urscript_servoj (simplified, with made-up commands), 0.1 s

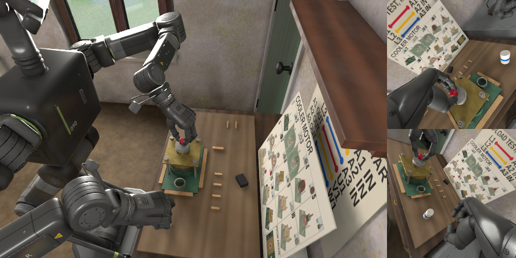R joints 119 81 -108 126 92 -58 11, 394 -274 164, -1 0 -100, 81 58 -1, 9, tips 17 30 106, 18 65 108, 6 43 74, -10 40 66, -21 39 59. L joints 104 28 -93 122 63 -78 80, 408 4 154, 0 0 -100, -94 34 0, 10, tips 15 -33 123, 24 -59 125, 5 -58 124, -10 -43 56, -22 -42 51. Torso joints 288. Base. Camera 546 -530 744, -13 70 -70, 99 15 -3
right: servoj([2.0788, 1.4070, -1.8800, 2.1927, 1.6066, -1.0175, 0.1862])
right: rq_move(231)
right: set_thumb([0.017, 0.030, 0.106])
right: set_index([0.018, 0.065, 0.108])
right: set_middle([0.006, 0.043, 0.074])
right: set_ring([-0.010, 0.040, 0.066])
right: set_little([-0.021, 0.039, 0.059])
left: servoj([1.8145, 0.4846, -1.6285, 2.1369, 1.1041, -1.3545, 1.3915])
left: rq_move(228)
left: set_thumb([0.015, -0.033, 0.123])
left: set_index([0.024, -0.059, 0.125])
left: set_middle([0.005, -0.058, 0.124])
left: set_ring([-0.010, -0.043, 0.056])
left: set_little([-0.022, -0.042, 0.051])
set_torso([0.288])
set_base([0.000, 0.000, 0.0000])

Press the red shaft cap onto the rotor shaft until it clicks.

right: servoj([2.0790, 1.4065, -1.8798, 2.1932, 1.6062, -1.0177, 0.1873])
right: set_ring([-0.010, 0.040, 0.065])
left: servoj([1.8023, 0.4859, -1.6384, 2.1405, 1.0876, -1.3507, 1.3958])
left: rq_move(255)
left: set_thumb([0.017, -0.052, 0.116])
left: set_index([0.022, -0.047, 0.121])
left: set_middle([0.005, -0.049, 0.121])
left: set_little([-0.021, -0.042, 0.051])
